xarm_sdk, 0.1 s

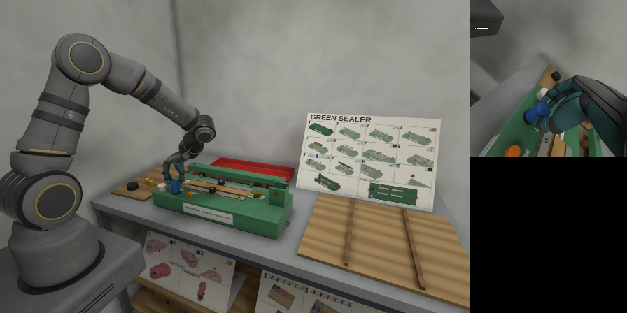R 407 -6 102, -2 6 -100, 2 100 6, 26, tips 13 20 105, 20 59 106, 5 58 105. Base. Camera -125 -499 437, 84 43 -34, 44 -90 -3
arm.set_servo_cartesian([406.9, -6.2, 102.1, 176.4, -1.0, 178.8])
arm.set_gripper_position(279)
arm.move_thumb(12.6, 19.7, 104.6)
arm.move_index(20.0, 59.0, 105.9)
arm.move_middle(5.2, 58.5, 105.2)
base.move(0.0, 0.0, 0.0)

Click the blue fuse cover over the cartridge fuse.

arm.set_servo_cartesian([406.7, -6.9, 111.4, 176.5, -1.0, 178.8])
arm.set_gripper_position(276)
arm.move_thumb(12.7, 19.9, 104.7)
arm.move_index(20.1, 58.3, 105.9)
arm.move_middle(5.2, 58.6, 105.2)
base.move(-0.1, 0.2, 0.0)
